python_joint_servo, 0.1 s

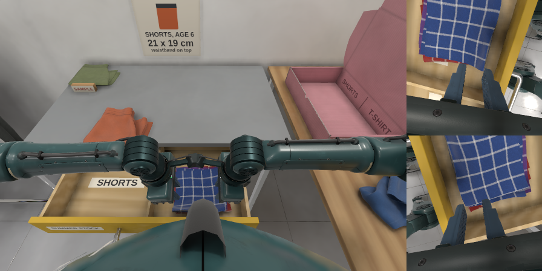R joints 65 33 -93 118 55 -75 -2, 359 -46 813, 15 18 -97, 99 0 15, 25. L joints 64 39 -92 121 56 -73 -5, 357 77 815, 14 -19 -97, -99 -1 -14, 25. Torso joints 391. Base. Head 0 48. Camera 108 0 1317, 67 0 -74, 0 -100 0
right.servo_j([1.129, 0.570, -1.627, 2.060, 0.961, -1.308, -0.038])
right.gripper.move(0.025)
left.servo_j([1.111, 0.687, -1.605, 2.116, 0.972, -1.277, -0.095])
left.gripper.move(0.025)
torso.move(0.391)
base.move(0.000, 0.000, 0.000)
head.move(-0.001, 0.837)

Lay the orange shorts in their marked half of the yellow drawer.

right.servo_j([1.129, 0.568, -1.627, 2.059, 0.961, -1.310, -0.037])
left.servo_j([1.111, 0.689, -1.606, 2.117, 0.972, -1.275, -0.097])
base.move(0.000, 0.008, 0.000)
